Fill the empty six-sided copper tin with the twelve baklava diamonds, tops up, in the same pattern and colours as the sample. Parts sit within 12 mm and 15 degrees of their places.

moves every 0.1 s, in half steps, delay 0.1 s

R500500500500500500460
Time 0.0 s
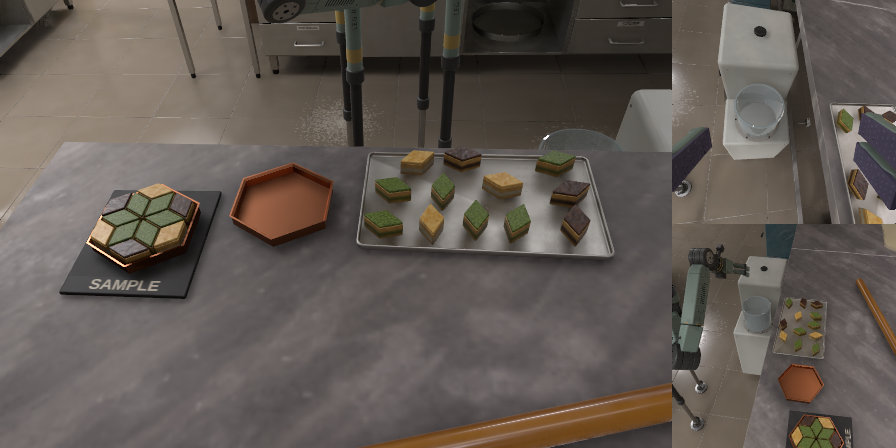C546 R575600505565571471479480404120e469617538

R501502496500500500460
R502506488502500501460
R506516466502502501460
R510528442504502501460
R514536422506504502460
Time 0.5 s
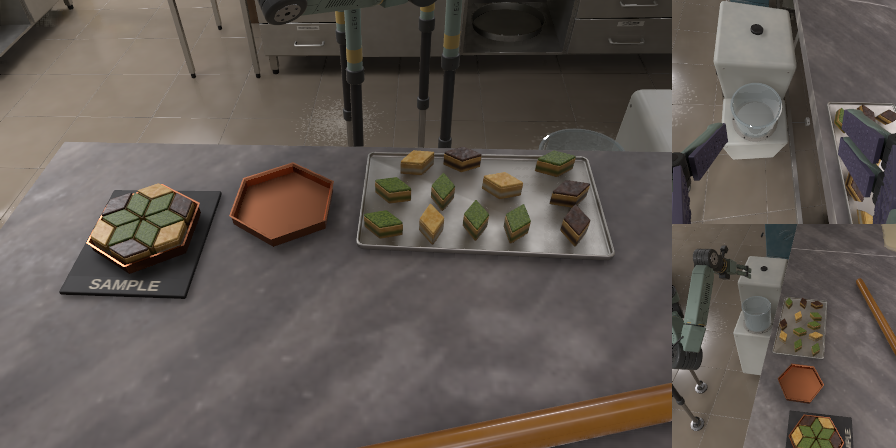C546 R576604498564572472478482404090e471618535

R517542409508504503460
R517546404508504503466
R517546404508504503500
R517546402506506502500
R517546402506506502500
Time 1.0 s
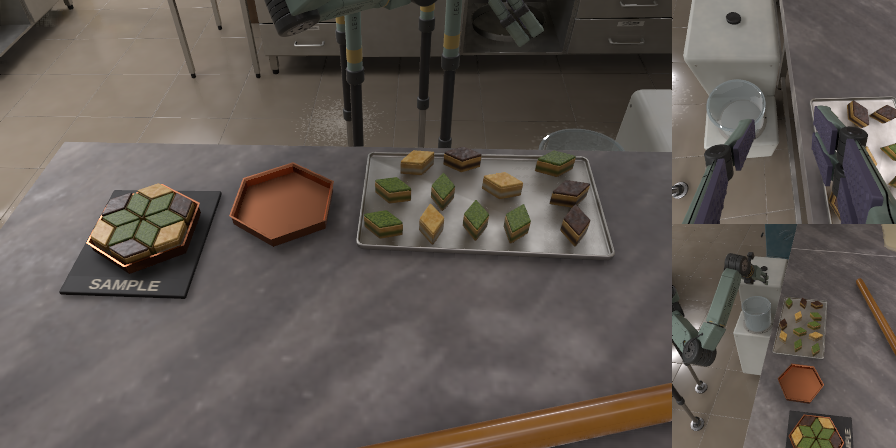C546 R581615473561575476476489404047e478620525

R517546402506506502500
R517544402508506503500
R517544404507506505500
R517544402505504504500
R518544405506504502500
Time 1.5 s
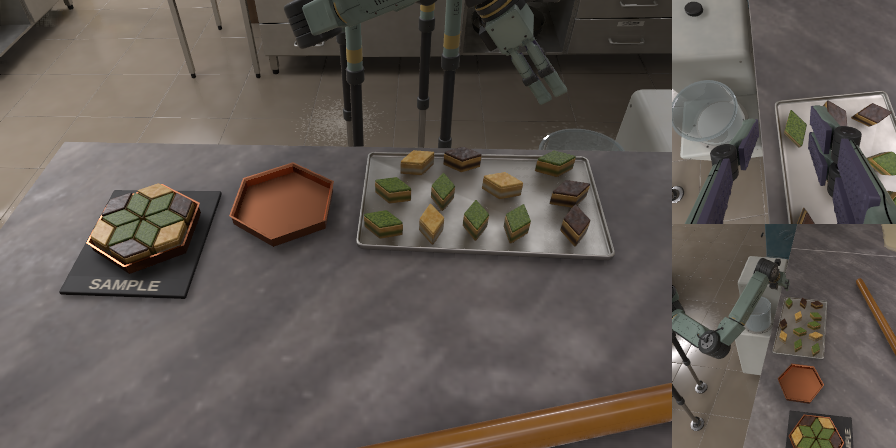C546 R586628447558579479473495404047e490622513

R518544405506506502500
R516544406506506502500
R515540414506504502500
R512530434504504501500
R507516462
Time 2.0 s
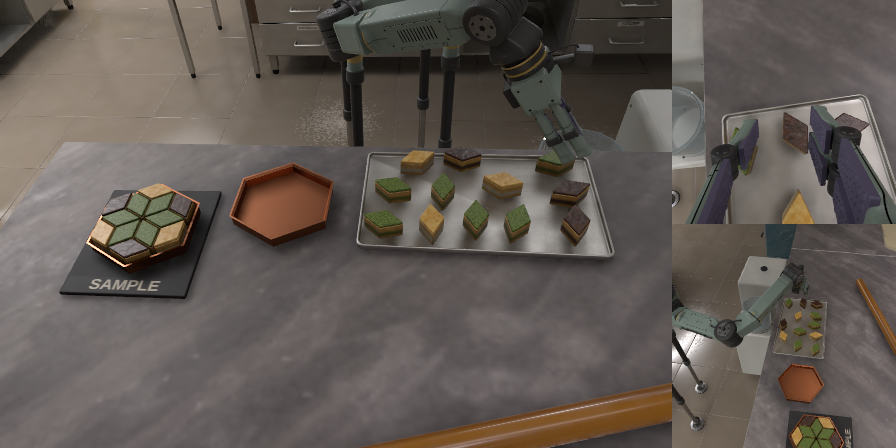C546 R591638425556581483470501405047e505623503

R502506482
hold
hold
hold
R504512501500502500500
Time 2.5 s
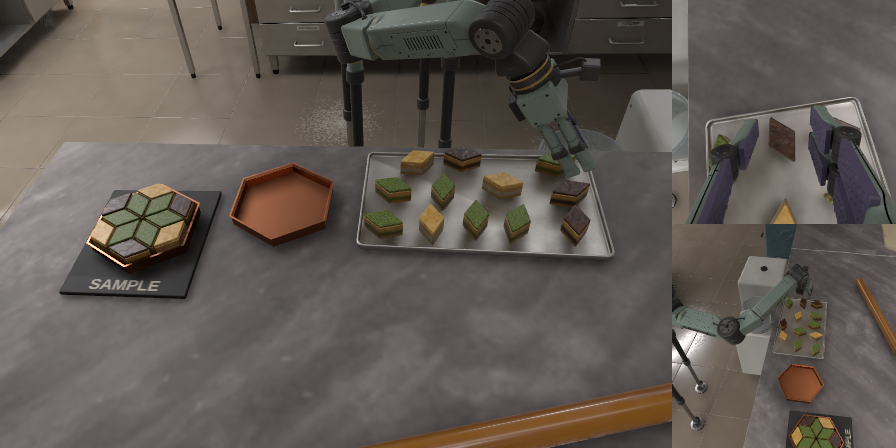C546 R591639423556581482469500405047e507623502

R508528503
R506546502
R502552501
R500548500
R502540501
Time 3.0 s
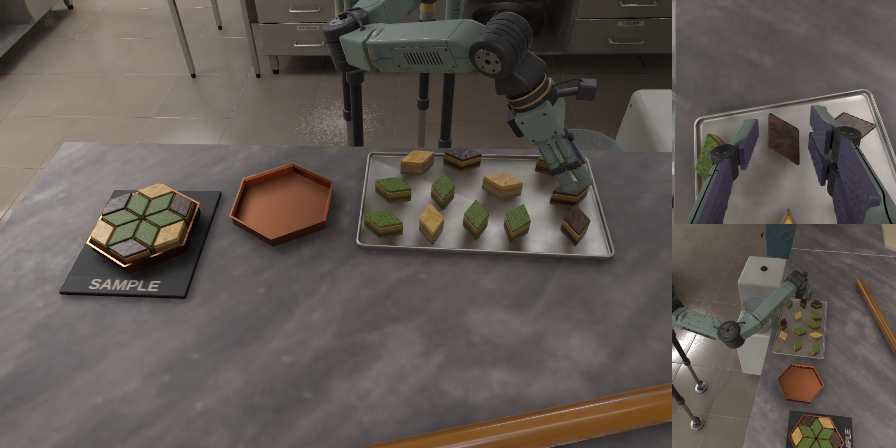C546 R592650423556581481468500405047e505629502

R500526500
R500516500
hold
R500502500
hold
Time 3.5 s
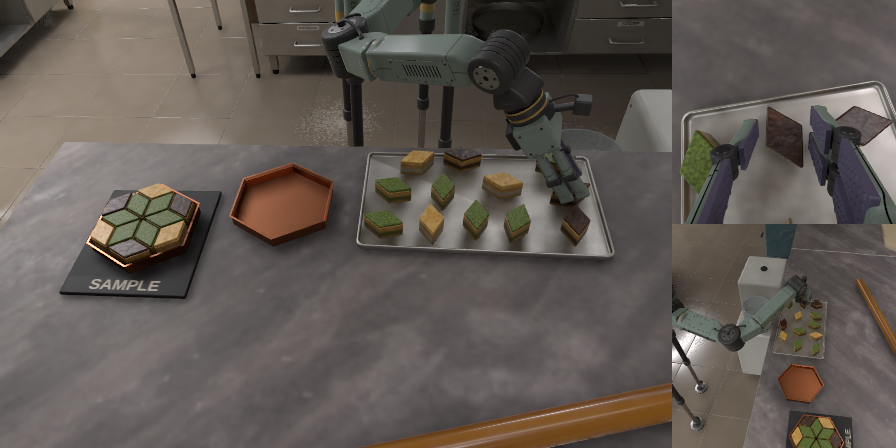C546 R592654423556581481468500405047e504631503

hold
R500500500499500502484
hold
hold
hold
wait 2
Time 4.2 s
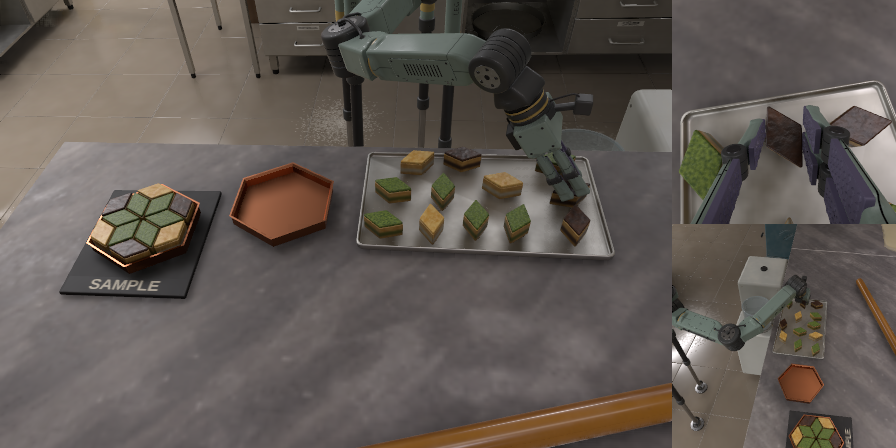C546 R592654423555581481468500405034e504631503

R496492501500502500496
R487478500500504500500
R466460501500510500500
R438446502501518498500
R415444502501524498500
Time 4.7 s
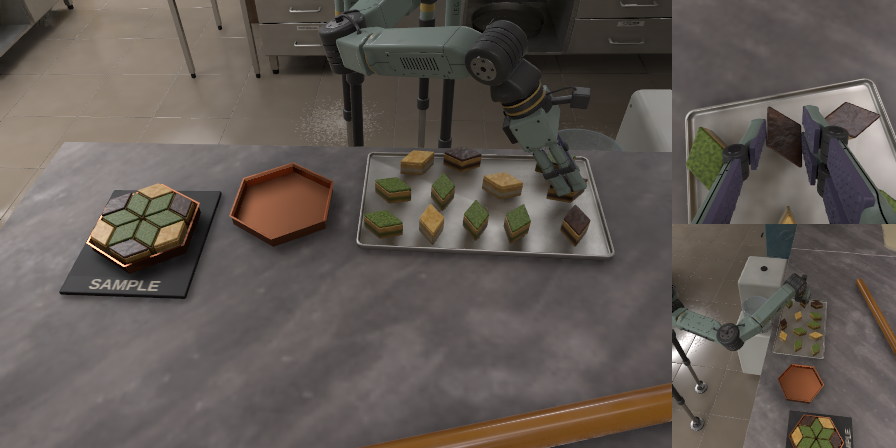C546 R587648423554581478463500407033e500627505

R402456502500528500500
R396472502500530500500
R393486503500532500500e444500544
R391496502502532501500e448506545
R393502503502532501500e452498547
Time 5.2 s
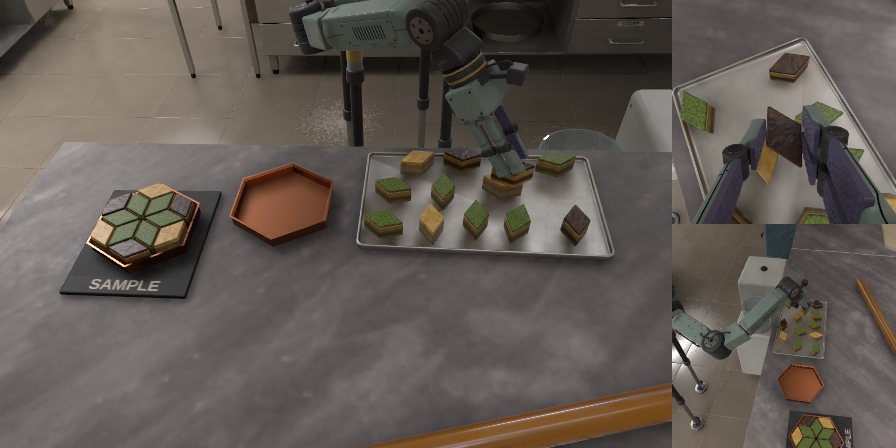C546 R560640424547581464439500421033e485625517

R395500504500530500500e452498551
R393498503499532502500
R396500502500530500500
R396502502500530500500
R391500502500532500500
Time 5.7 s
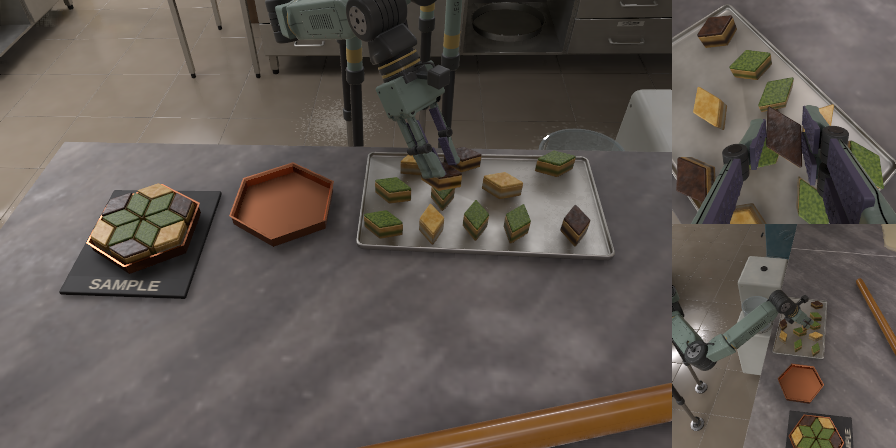C546 R532640424535581452419500441033e473624530

R395498504500532500500
R392500505499532502500
R395500504502530501500
R393500503502530501500
R393500503500532500500
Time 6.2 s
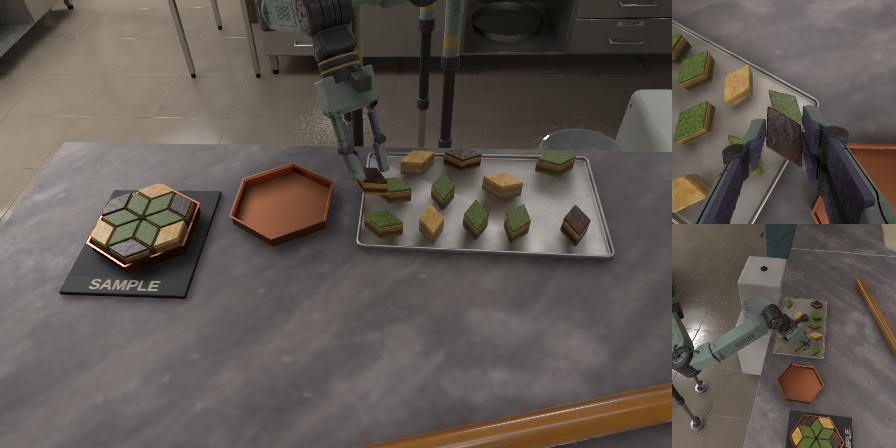C546 R503640424520581445406501466033e467623540

R392502505499532502500
R392504505499532502500
R392508505499532502500
R395510504500532500500
R397510502500530500500
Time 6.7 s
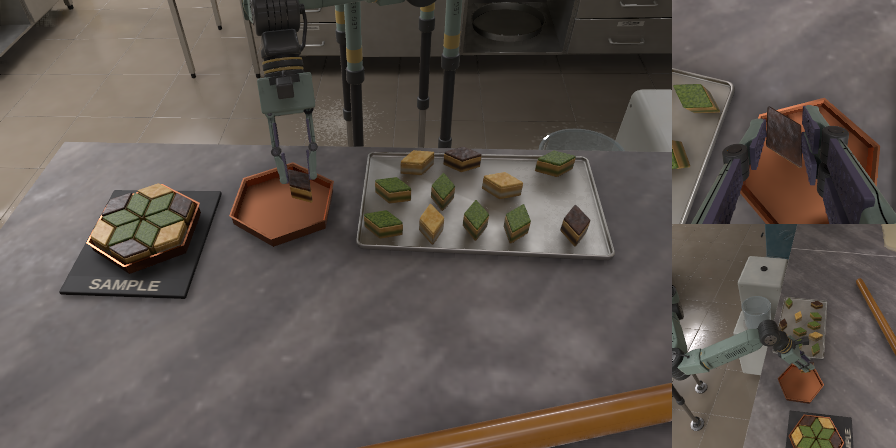C546 R475641425503581442400500495033e464621546

R408510504500526500500
R427508504499522502500
R457506502499514502500
R481504500
R492502499500502500500
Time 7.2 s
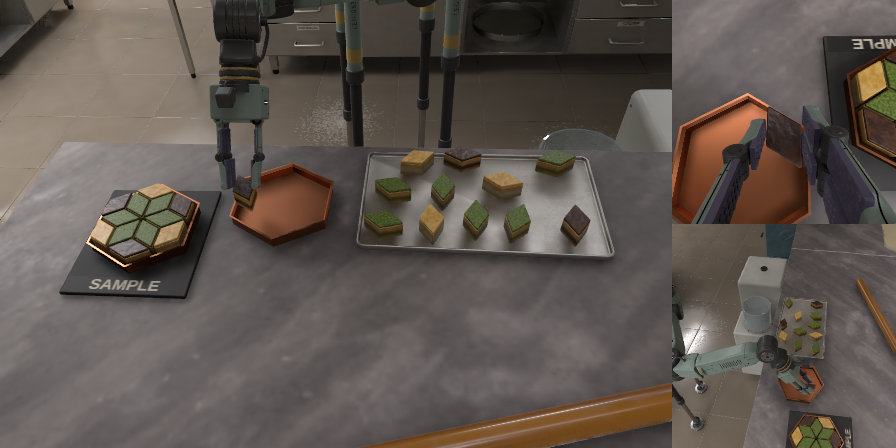C546 R456644426492581442401500514033e464621547

R498500499500502500500
hold
hold
R502508501
R502518501
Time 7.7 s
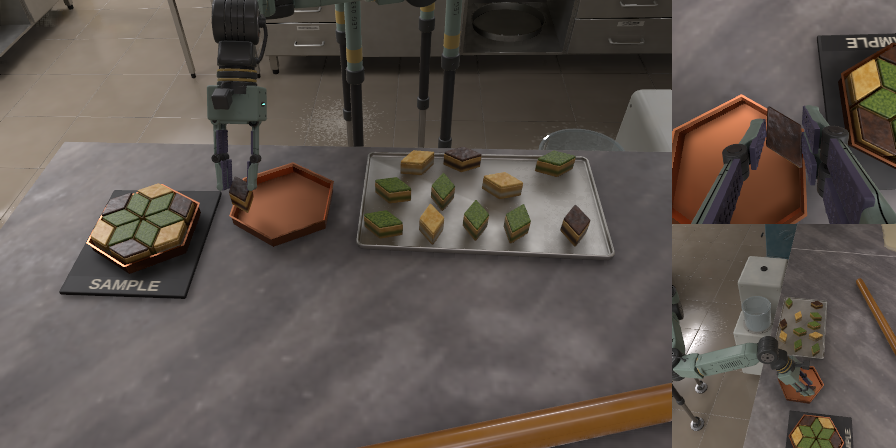C546 R455644425491581442401500515033e464621547

R499530502
R499534502
R500534500
R500528500e497524501
R500520500e499520497
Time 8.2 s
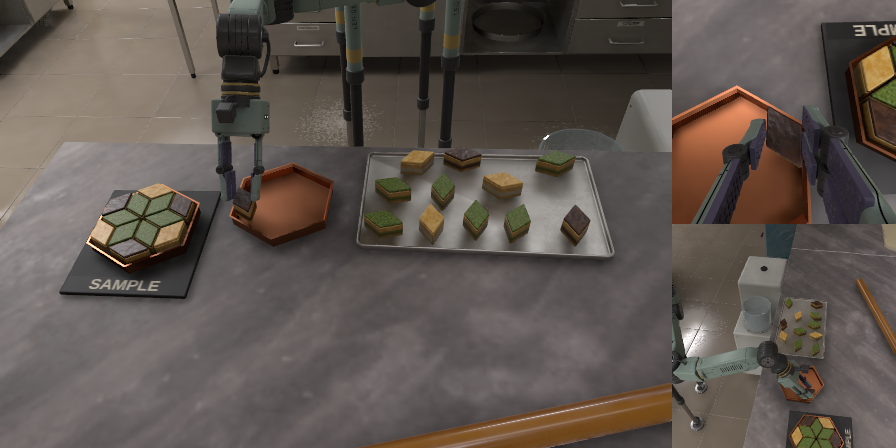C546 R455652425491581442401500515033e463626548

R500512500e499510502
hold
hold
hold
hold
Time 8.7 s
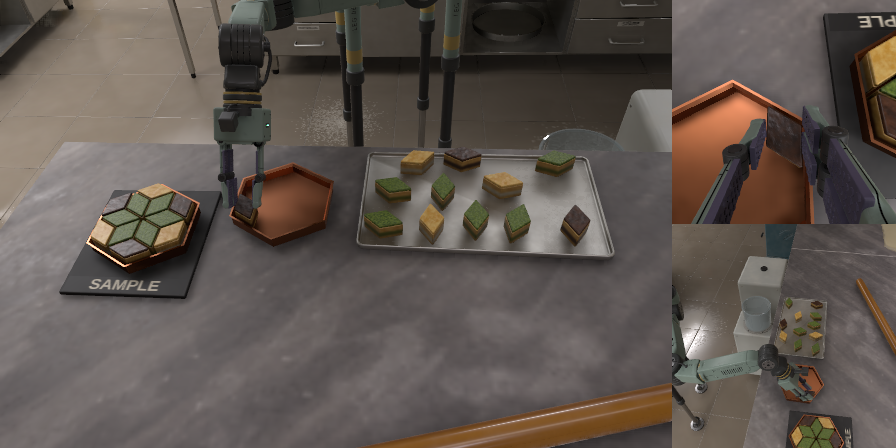C546 R455654426491581442401500515033e463628548

R500500500500500500510
hold
hold
hold
R500498500
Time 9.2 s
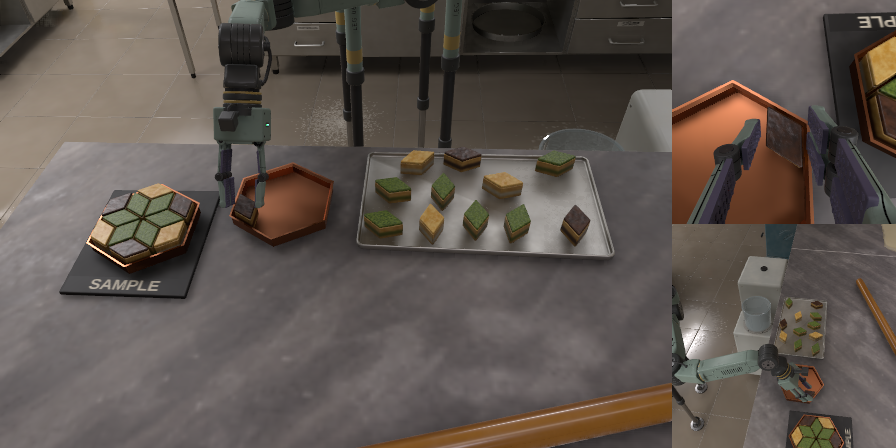C546 R455654426491581442401500515043e463628548

R500488500
R502476501
R509462499
R522456497500498500504
R549458492498494499500
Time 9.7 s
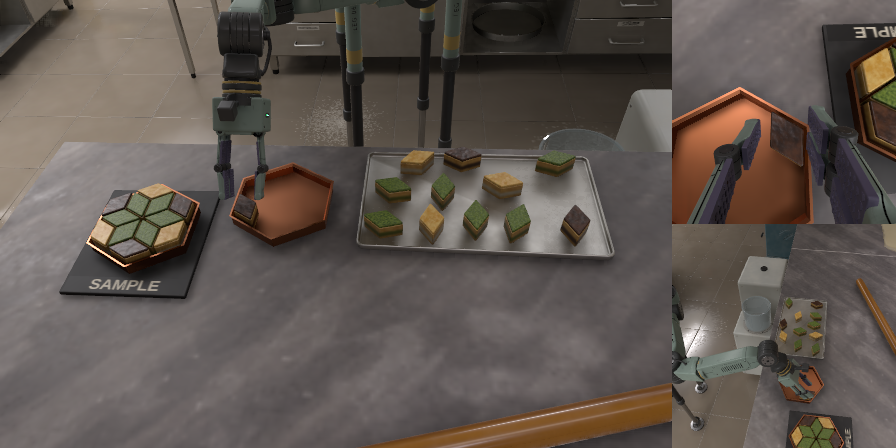C546 R458647425492581442401500514044e464624547

R579468487496492501500
R601484484494490500500
R612496482492490499500
R613500480492488499500
R612500482494488498500
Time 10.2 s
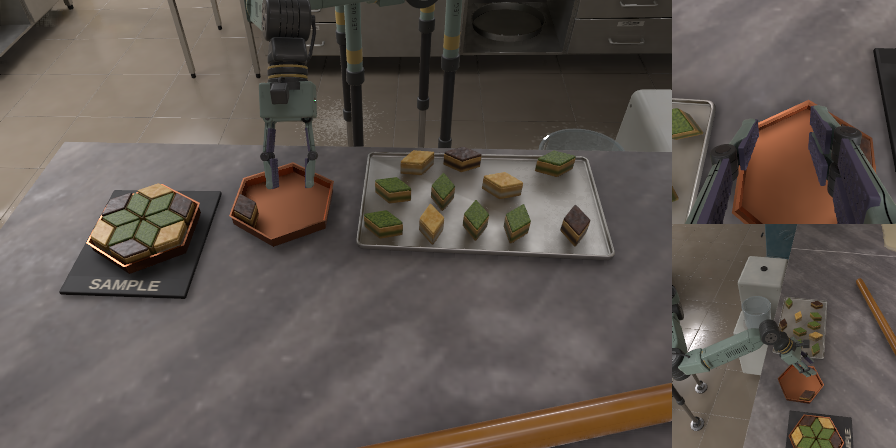C546 R483642422497577437400500506047e465622544

R614500483494488498500
R616500483492488499500
R617500481492488499500
R614500483494488500500
R614500483494488500500
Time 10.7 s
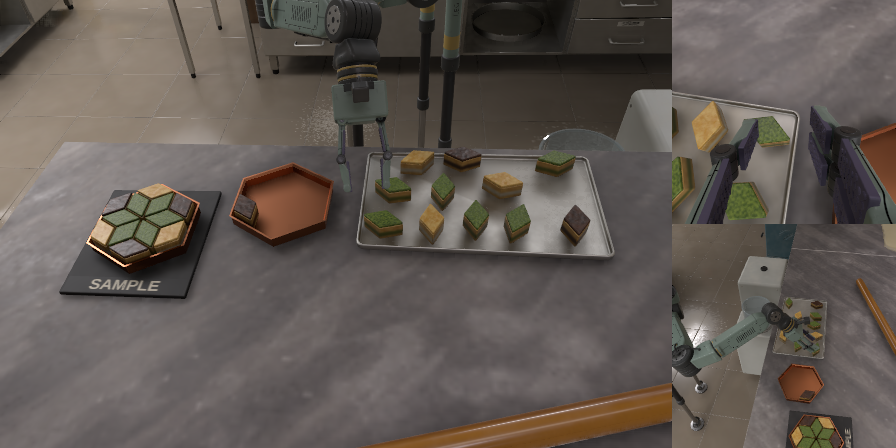C546 R514642417504573432400501495047e470622536

R614500483492488497500
R612500482492490497500
R614500483492488499500
R614500483492488499500
R612500484494488500500
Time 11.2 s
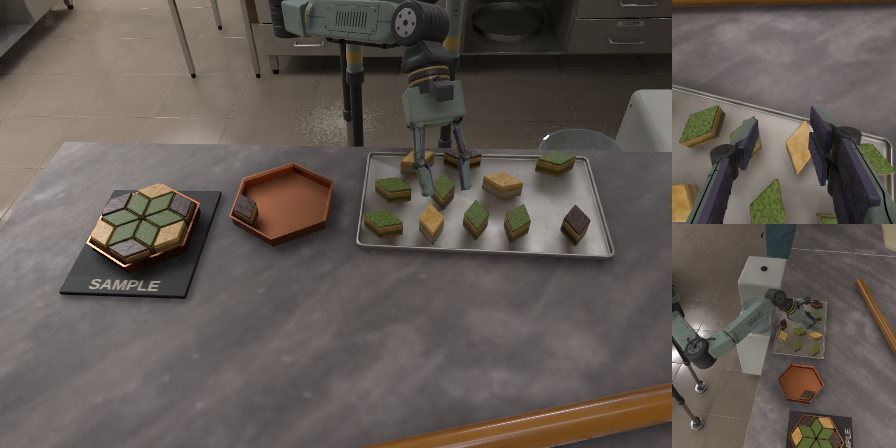C546 R544642413512569428401501485047e479621523

R613504484494488500500
R616508483492488499500
R614512483492490499500
R610514483492490499500
R605514484492490499500
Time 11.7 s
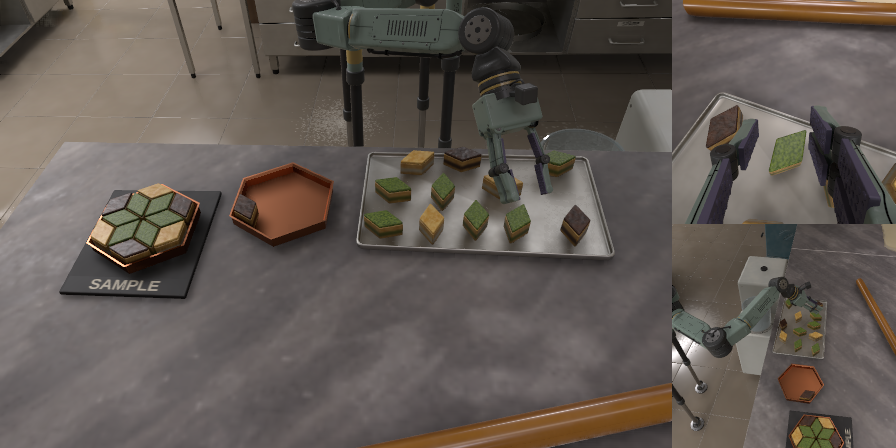C546 R575645409520564426403500475047e493622510

R589512487494490498500
R560510491496494499500
R535506495498496499500
R513504498498498499500
R504502499
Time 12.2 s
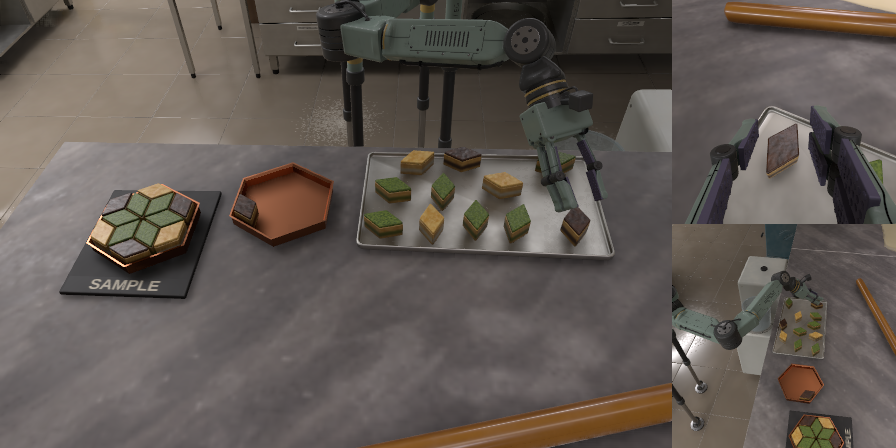C546 R589647407524562425405500470047e502624505

hold
hold
R498510499
R497520501
R497528501
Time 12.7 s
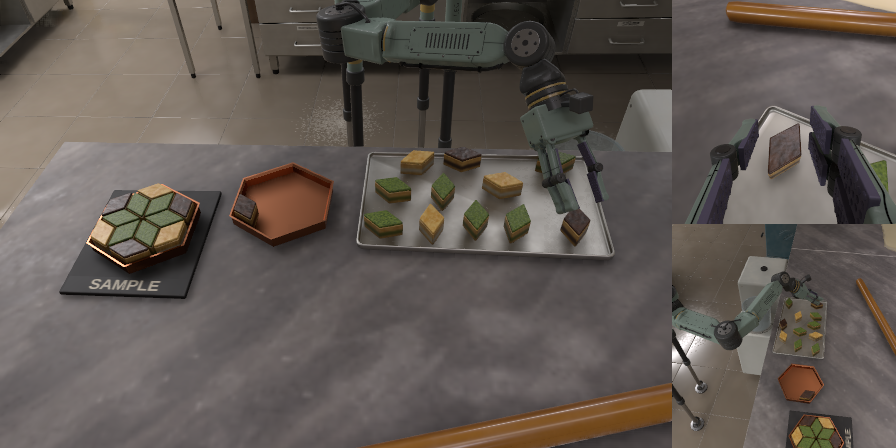C546 R589649407524561425405500470047e501625505

R498530499
R500524500
R500516500
R500506500
R500502500
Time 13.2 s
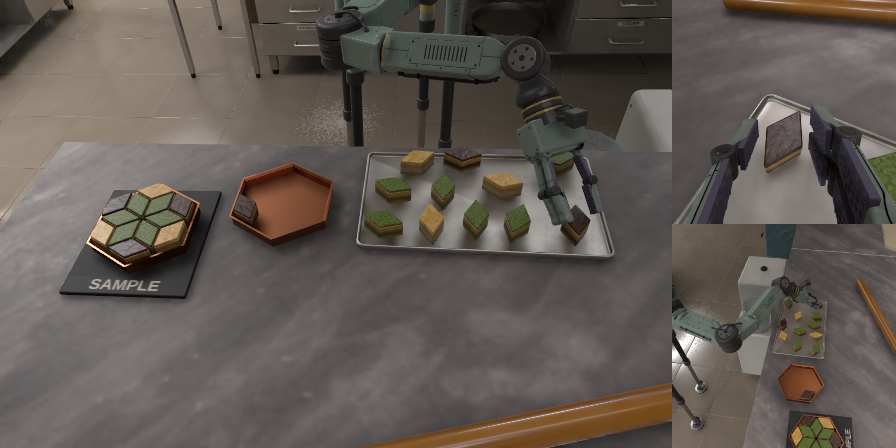C546 R589654407524561425405500470047e501628505

hold
hold
R500500500500500500484
hold
hold
hold
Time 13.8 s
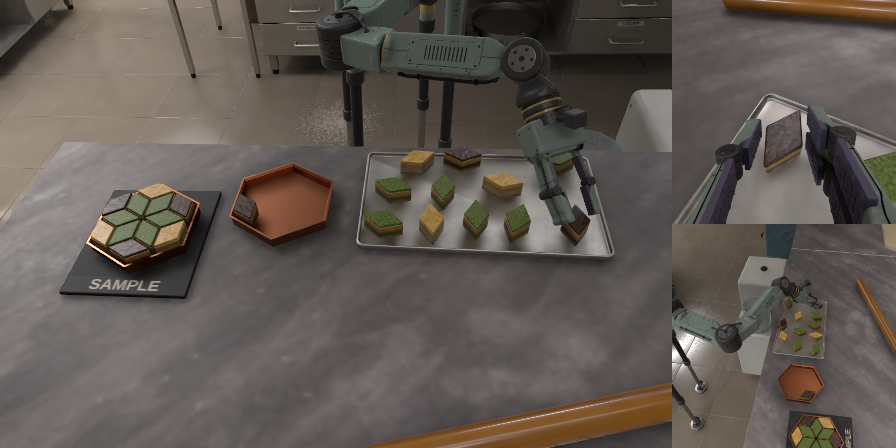C546 R589655407524561425405500470035e501628505

hold
hold
R496492501500500500496
R489478502500502500500
R466460505500504500500
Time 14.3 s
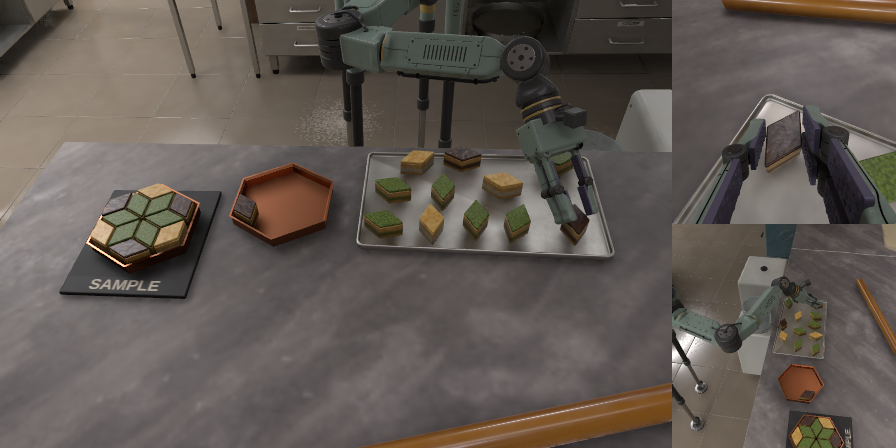C546 R588653407524561425405500470033e500627505

R437446510500508500500
R411446513500510500500
R397452517500512500500
R393472516502514501500
R393488516502514501500
